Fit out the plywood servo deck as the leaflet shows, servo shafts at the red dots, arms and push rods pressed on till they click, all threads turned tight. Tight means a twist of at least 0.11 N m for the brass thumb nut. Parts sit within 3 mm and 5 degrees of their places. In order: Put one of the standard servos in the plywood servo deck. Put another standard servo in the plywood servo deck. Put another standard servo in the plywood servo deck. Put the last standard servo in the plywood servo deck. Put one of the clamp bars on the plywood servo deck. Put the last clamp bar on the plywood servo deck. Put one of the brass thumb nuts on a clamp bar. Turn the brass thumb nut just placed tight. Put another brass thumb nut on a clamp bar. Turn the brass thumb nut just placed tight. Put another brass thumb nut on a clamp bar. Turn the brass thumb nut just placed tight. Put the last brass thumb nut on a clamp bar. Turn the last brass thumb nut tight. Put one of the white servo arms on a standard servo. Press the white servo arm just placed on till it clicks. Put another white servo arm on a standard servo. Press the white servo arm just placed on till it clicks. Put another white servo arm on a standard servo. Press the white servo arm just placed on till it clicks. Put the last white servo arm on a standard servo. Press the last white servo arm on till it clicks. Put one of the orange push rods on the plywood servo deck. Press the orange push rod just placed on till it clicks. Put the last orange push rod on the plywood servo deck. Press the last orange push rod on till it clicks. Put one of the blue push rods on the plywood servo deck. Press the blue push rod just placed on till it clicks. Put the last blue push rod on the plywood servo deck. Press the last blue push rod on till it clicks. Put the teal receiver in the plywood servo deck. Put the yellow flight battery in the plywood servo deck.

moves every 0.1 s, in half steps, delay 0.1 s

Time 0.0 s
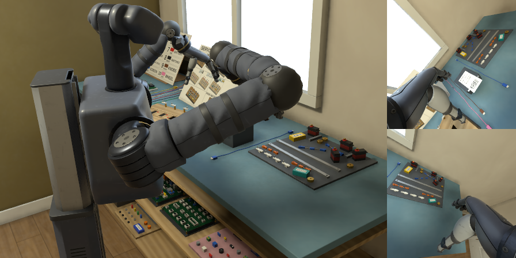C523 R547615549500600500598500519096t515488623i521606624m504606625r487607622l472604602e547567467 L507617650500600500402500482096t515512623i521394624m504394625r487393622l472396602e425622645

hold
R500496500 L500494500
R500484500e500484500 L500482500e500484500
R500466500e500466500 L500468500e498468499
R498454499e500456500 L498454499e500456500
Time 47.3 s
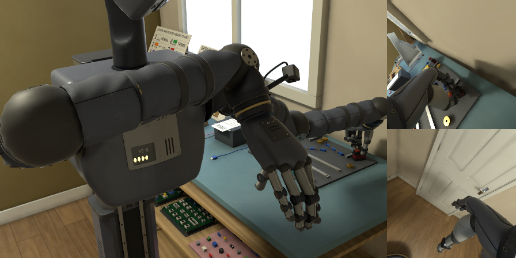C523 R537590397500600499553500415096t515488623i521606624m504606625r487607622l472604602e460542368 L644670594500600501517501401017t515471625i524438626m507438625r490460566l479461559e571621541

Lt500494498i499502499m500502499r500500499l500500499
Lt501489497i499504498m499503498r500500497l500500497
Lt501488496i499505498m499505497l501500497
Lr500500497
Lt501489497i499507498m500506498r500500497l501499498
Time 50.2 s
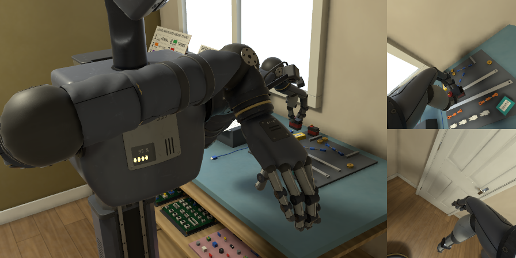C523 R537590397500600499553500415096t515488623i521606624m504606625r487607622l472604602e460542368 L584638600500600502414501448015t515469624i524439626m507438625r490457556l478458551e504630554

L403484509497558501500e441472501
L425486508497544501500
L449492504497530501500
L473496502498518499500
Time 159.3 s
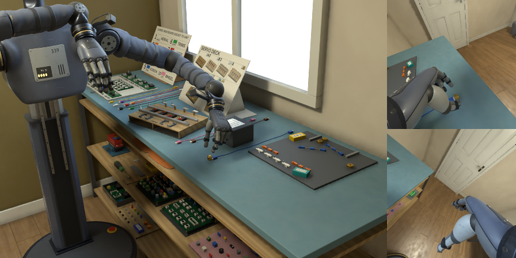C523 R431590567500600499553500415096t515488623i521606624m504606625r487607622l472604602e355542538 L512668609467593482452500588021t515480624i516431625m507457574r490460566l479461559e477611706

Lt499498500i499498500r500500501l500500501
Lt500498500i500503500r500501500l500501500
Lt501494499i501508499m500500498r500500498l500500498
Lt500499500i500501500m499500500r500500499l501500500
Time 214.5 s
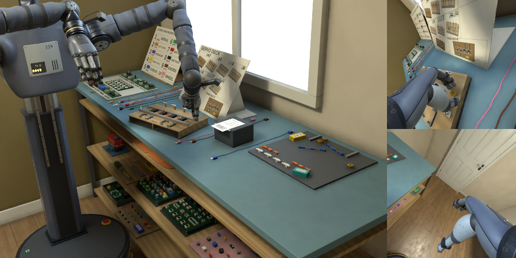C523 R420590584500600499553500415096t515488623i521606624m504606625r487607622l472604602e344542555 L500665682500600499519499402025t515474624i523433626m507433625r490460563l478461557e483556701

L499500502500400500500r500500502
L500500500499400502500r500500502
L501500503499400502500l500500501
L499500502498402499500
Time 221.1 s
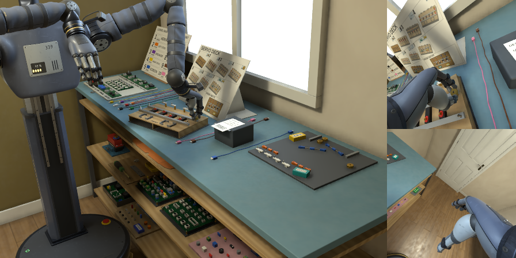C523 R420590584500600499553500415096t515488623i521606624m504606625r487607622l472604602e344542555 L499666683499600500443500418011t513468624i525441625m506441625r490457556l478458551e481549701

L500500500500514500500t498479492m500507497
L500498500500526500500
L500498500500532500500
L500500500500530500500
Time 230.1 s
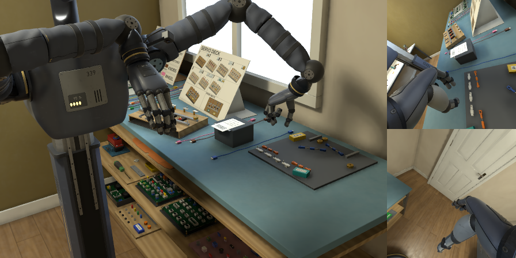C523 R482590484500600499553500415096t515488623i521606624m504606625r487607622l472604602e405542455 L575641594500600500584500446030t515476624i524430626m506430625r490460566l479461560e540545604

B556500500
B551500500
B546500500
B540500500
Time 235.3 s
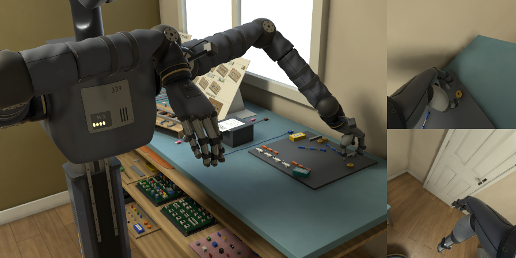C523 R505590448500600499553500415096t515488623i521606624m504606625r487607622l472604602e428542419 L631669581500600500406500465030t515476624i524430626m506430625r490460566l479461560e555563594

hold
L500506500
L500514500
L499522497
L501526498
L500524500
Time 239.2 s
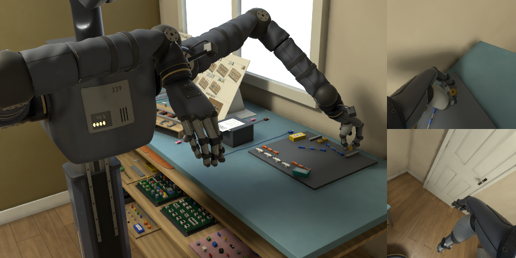C523 R505590448500600499553500415096t515488623i521606624m504606625r487607622l472604602e428542419 L627657578500600500408500461013t515468624i524441626m506439625r490458556l478459551e551555597

L418458443501472503500
L412462440502472501500
L419464441500474500500
L428468449499476502500
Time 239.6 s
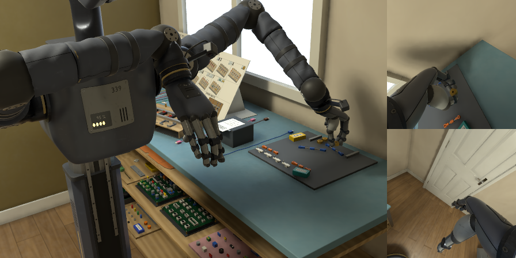C523 R505590448500600499553500415096t515488623i521606624m504606625r487607622l472604602e428542419 L610647566500600500417500444012t515468624i525441626m506439625r490458556l478459551e547549599

L442476460499480502500
L461484472501486503500
L478492482
L491498492499498502500
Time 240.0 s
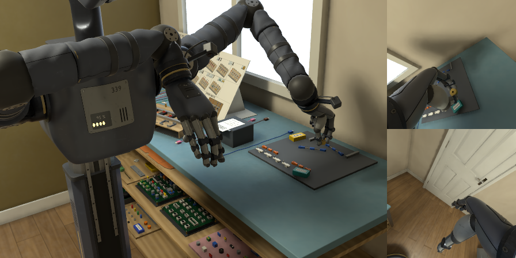C523 R505590448500600499553500415096t515488623i521606624m504606625r487607622l472604602e428542419 L598641557500600500426500433012t515468624i525441626m506439625r490458556l478459551e546548599

hold
hold
hold
B497500500
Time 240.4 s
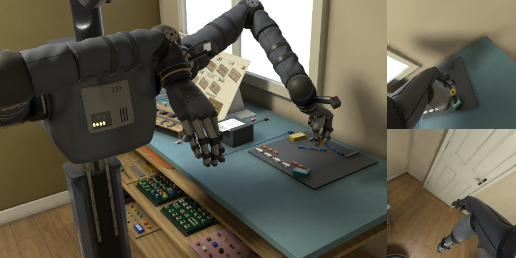C523 R505590448500600499553500415096t515488623i521606624m504606625r487607622l472604602e428542419 L597641556500600500427500432012t515468624i525441626m506439625r490458556l478459551e547548599

B491500500
B483500500
B476500500
B469500500
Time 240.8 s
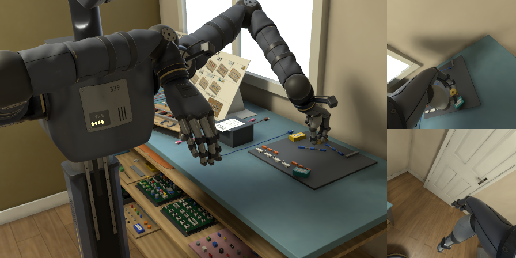C523 R503590452499600500553500415096t515488623i521606624m504606625r487607622l472604602e426542422 L595641560499600500427500432012t515468624i525441626m506439625r490458556l478459551e545548602

B463500500
B456500500
B451500500
Lt503486496i498509497r500499500l500499500 B446500500
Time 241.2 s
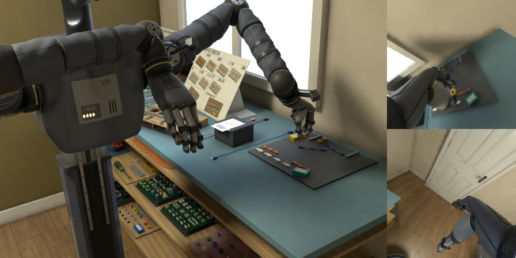C523 R494590466500600500553500415096t515488623i521606624m504606625r487607622l472604602e418542435 L586641575499600500427500432012t515468624i525441626m506439625r490458556l478459551e536548615

B441500500
B437500500
B434500500
B431500500
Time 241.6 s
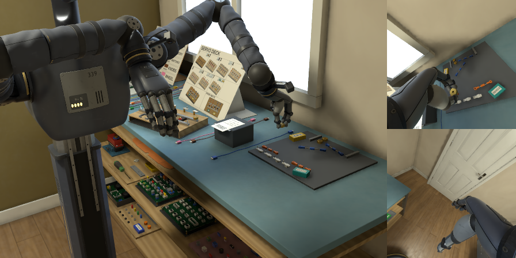C523 R480590488500600499553500415096t515488623i521606624m504606625r487607622l472604602e405542456 L572641597499600500427500432012t515468624i525441626m506439625r490457556l478458551e523548636

B428500500
B427500500
B427500500
B427500500
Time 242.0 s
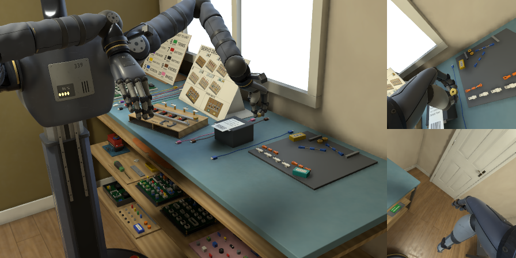C523 R464590515500600499553500415096t515488623i521606624m504606625r487607622l472604602e389542482 L556641623500600500427500432012t515468624i525441626m506439625r490457556l478458551e507548662

B427500500
B428500500
B430500500
B434500500
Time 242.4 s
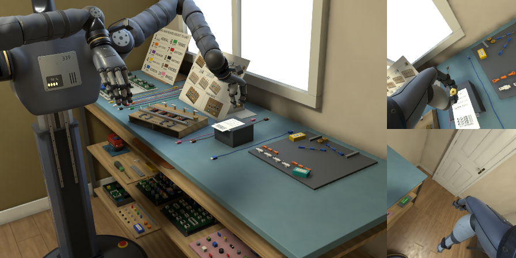C523 R449590538500600499553500415096t515488623i521606624m504606625r487607622l472604602e372542509 L541641646500600500427500432012t515468624i525441626m506439625r490457556l478458551e491548689

B437500500
B441500500
B446500500
B451500500
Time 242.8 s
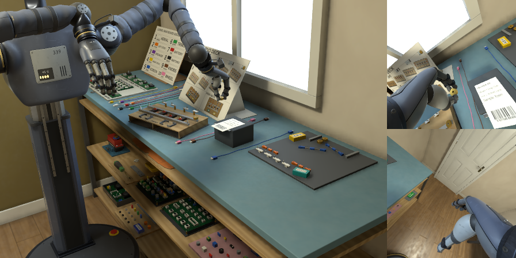C523 R433590564500600499553500415096t515488623i521606624m504606625r487607622l472604602e358542532 L525641672500600500427500432012t515468624i525441626m506439625r490457556l478458551e476548712

B456500500
B462500500
B469500500
B476500500
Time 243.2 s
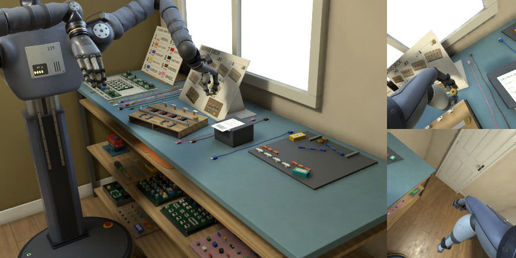C523 R423590579500600499553499415096t515488623i521606624m504606625r487607622l472604602e348542548 L515641688500600500427500432012t515468624i525441626m506439625r490457556l478458551e466548728

B483500500
B490500500
hold
hold
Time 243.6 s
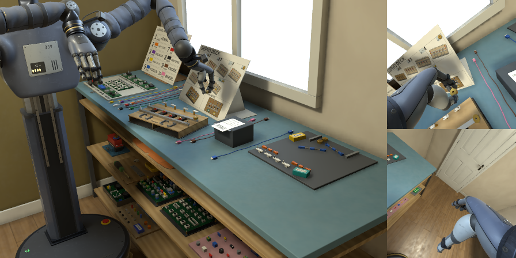C523 R420590585500600499553499415096t515488623i521606624m504606625r487607622l472604602e343542555 L512641693500600500427500432012t515468624i525441626m506439625r490457556l478458551e462548735

L496504491500498500500
L489510484500494500500
L473520472500488500500
L458530458500482500500
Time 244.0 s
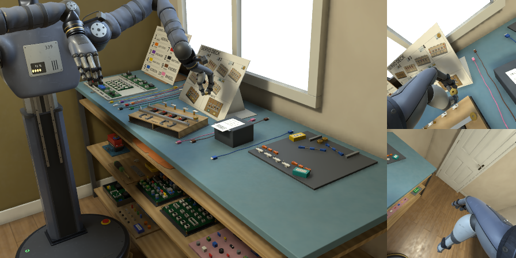C523 R420590584500600499553500415096t515488623i521606624m504606625r487607622l472604602e343542555 L511642690500600500429500430012t515468624i525441626m506439625r490457556l478458551e463550735

L442540441500476500500
L433546433500472500500
L436550440502476501500
L445548452502480501500
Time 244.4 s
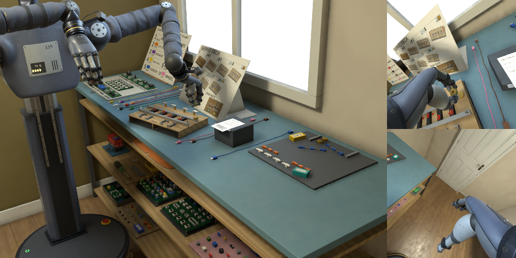C523 R420590584500600499553500415096t515488623i521606624m504606625r487607622l472604602e343542555 L498651678500600500442500418012t515468624i525441626m506439625r490457556l478458551e472564729

L463542468500486500500
L478536482500492500500
L491526492
L497516498
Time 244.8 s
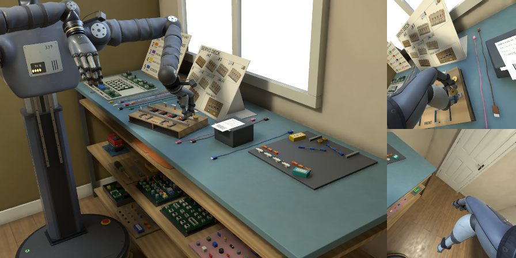C523 R420590584500600499553500415096t515488623i521606624m504606625r487607622l472604602e344542555 L491660672500600500450500413012t515468624i525441626m506439625r490457556l478458551e477578722

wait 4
L500500500
hold
hold
L499502502
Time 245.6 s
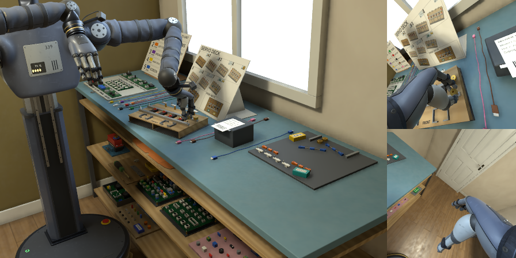C523 R420590584500600499553500415096t515488623i521606624m504606625r487607622l472604602e343542555 L491661672500600500450500414012t515468624i525441626m506439625r490457556l478458551e477579721

L499504502
L498508503497500501500m500504499
L498510503i497510496
L499512502
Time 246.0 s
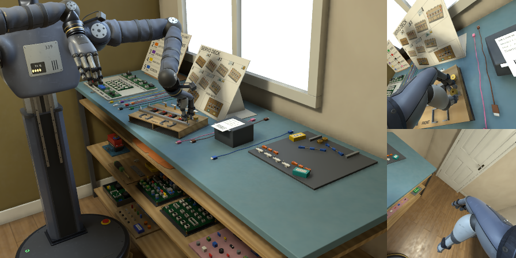C523 R420590584500600499553500415096t515488623i521606624m504606625r487607622l472604602e343542555 L491663672499600499450499414012t515468624i525441626m506439625r490457556l478458551e477579721

L500514500
L500512500
L500510500
hold
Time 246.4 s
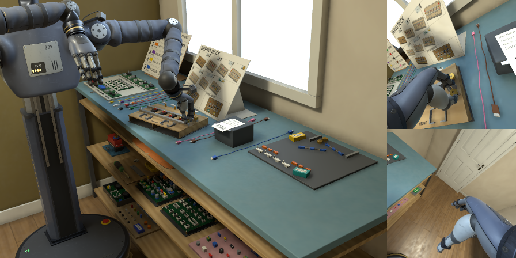C523 R420590584500600499553500415096t515488623i521606624m504606625r487607622l472604602e343542555 L491665673499600499450499414012t515468624i524441626m506439625r490457556l478458551e477580721

hold
hold
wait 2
L498502499501514498500t502483494i498511496m500506497
L500502500501532498500t502482494
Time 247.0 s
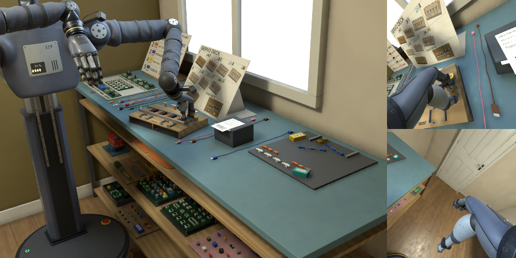C523 R420590584500600499553500415096t515488623i521606624m504606625r487607622l472604602e343542555 L491666673499600499449499414012t515468624i524441625m506439625r490457556l478458551e477580721

L500502500501562498500
L500502500500588500500
L500502500500600500500t503482494
L502500501500604500500
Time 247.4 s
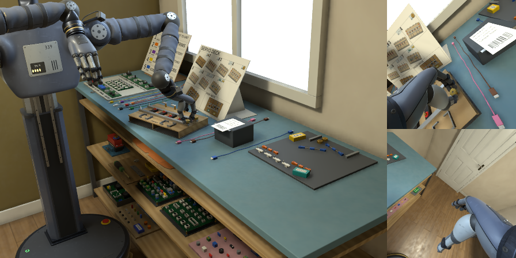C523 R420590584500600499553500415096t515488623i521606624m504606625r487607622l472604602e344542555 L491666673500600500414500450012t515468624i524442625m506440625r490457556l478458551e475574724

L502500501500604500500
L503500499498604499500
L501500498498604499500
L501500498500604500500
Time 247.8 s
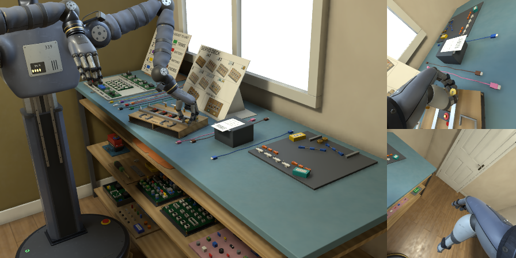C523 R420590584500600499553500415096t515488623i521606624m504606625r487607622l472604602e344542555 L491666673500600500403500523012t515468624i524442625m506440624r490457556l478458551e470556728

L501500498500602500500
L501500498499598502500
L500500500499580502500
L500500500500562500500
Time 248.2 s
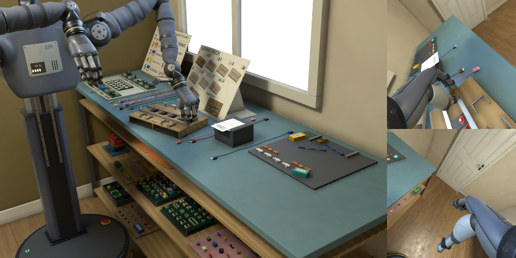C523 R420590584500600499553500415096t515488623i521606624m504606625r487607622l472604602e343542555 L491666673500600500443500582012t515468624i524442625m506440624r490457556l478458551e465550732

L500502500500552500500
L500502500500550500500e476550539
L500502500500566500500
L500502500500588500500
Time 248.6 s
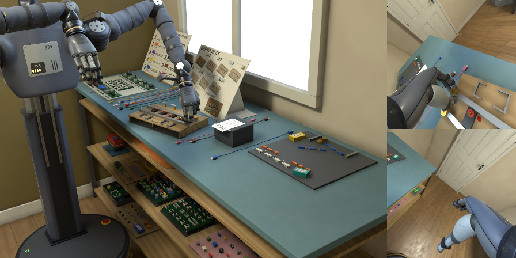C523 R420590584500600499553500415096t515488623i521606624m504606625r487607622l472604602e343542555 L490666673500600500481500598012t515468624i524442625m506440625r490457556l478458551e459559742

L500500500499600502500
L500500500499604502500
L501502498500604500500
L501500498500602500500
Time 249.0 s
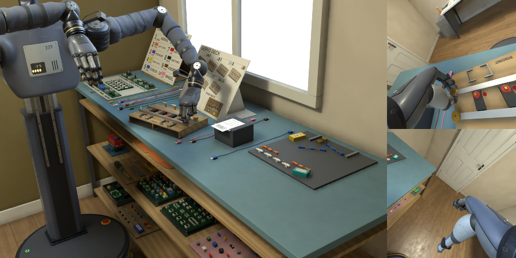C523 R420590584500600499553500415096t515488623i521606624m504606625r487607622l472604602e343542555 L491666673500600500552500585012t515468624i524441625m506439625r490457556l478458551e463569739

L500500500502602501500
L498502499502602501500
L498502499502602501500
L498500499502604501500
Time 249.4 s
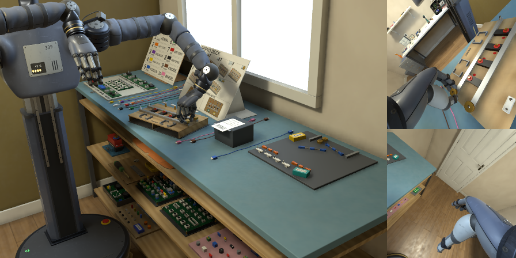C523 R420590584500600499553500415096t515488623i521606624m504606625r487607622l472604602e343542555 L491666673500600500594500535012t515468624i524441625m506439625r490457556l478458551e473575728

L498500499500604500500
L498502499500602500500
L498500499501602498500
L499500502501602498500
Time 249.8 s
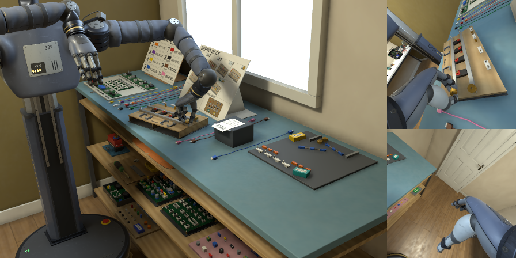C523 R420590584500600499553500415096t515488623i521606624m504606625r487607622l472604602e343542555 L491666673500600499592500460012t515468624i524441625m506439625r490457556l478458551e479580718

L499500502502602501500e510504480
L500500500502600501500
L500500500501580498500
L499500502501552498500
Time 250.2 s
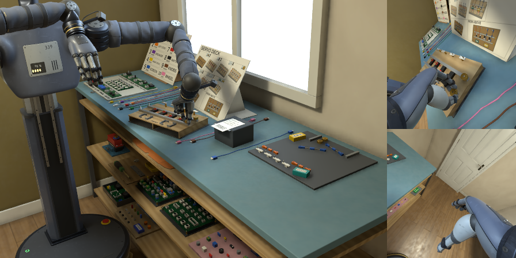C523 R420590584500600499553500415096t515488623i521606624m504606625r487607622l472604602e343542555 L491666672500600500532500405012t515468624i524441625m506439625r490457556l478458551e480581714

L499500502500524500500
hold
L500500500500500500500
hold
L500500500500502500500
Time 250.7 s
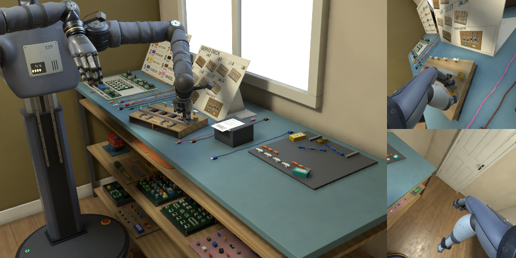C523 R420590584500600499553500415096t515488623i521606624m504606625r487607622l472604602e343542555 L491666672500600500516500401012t515468624i524441625m506439625r490457556l478458551e480581714

L500500500500512500500
L499500502500526500500
L499500502500552500500
L499500502500578500500
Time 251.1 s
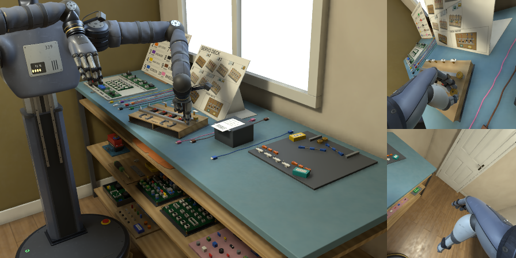C523 R420590584500600499553500415096t515488623i521606624m504606625r487607622l472604602e344542555 L491666673500600500502500400012t515468624i524442625m506439625r490457556l478458551e480581714

L499500502500592500500
L500500500500594500500
L500500500500596500500
L500500500500596500500
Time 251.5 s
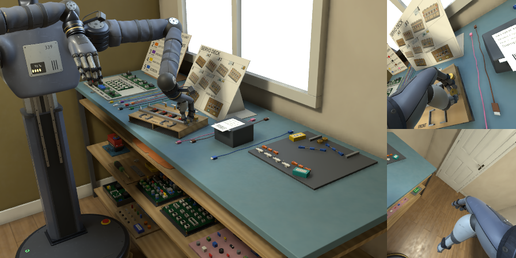C523 R420590584500600499553500415096t515488623i521606624m504606625r487607622l472604602e343542555 L491666672500600500439500421012t516468624i524441625m506440625r490457556l478458551e478579720

Re502500501 L500500500500596500500e460470562
L502500501500594500500
L499500502498574499500
L499500502498550499500
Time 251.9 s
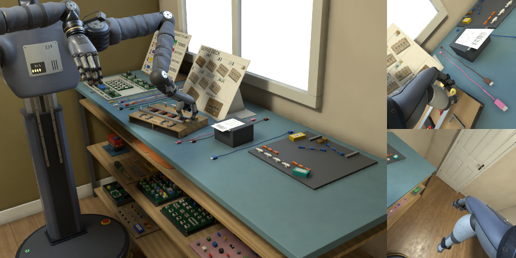C523 R420590584500600499553500415096t515488623i521606624m504606625r487607622l472604602e344542555 L491666673500600501402500478012t516468624i524441625m506440625r490457556l478458551e470573732

L502500501500526500500t501482494m500505499
hold
hold
hold
